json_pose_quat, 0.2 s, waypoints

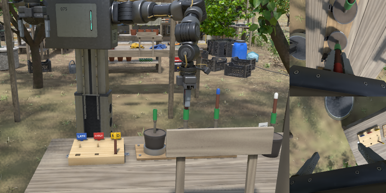R 370 -115 487, 0 0 -100, 0 100 0, 110. L 473 571 224, 0 0 -100, 98 20 0, 17. Base. Camera 1736 555 588, -96 -12 -26, -13 99 0
{"right": {"position": [0.370, -0.115, 0.487], "rotation": [0.000, 0.000, -1.000, 0.000], "gripper": 0.110}, "left": {"position": [0.473, 0.571, 0.224], "rotation": [0.003, 0.632, 0.775, 0.000], "gripper": 0.017}, "base": [0.000, 0.000, 0.000]}

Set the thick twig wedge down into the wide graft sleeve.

{"left": {"gripper": 0.036}}
